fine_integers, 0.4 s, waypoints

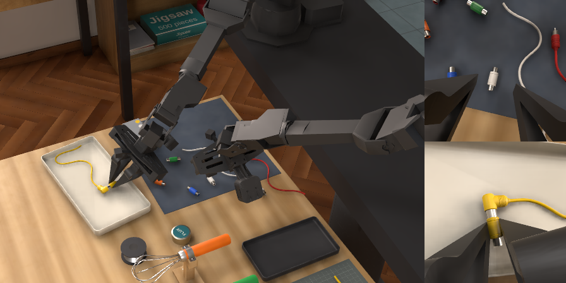R 618 -110 769, 58 -4 -81, 37 -88 31, 10. L 413 -35 813, 5 -50 -87, -99 -11 1, 36. Camera 855 951 1876, -30 -68 -67, -93 38 3
61827,-10994,76872,27406,6879,8666,1028,41270,-3468,81310,20405,-18239,5387,3561

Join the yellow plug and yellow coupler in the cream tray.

61872,-10981,76870,27406,6923,8684,2528,41268,-3454,81302,20405,-18239,5387,3560
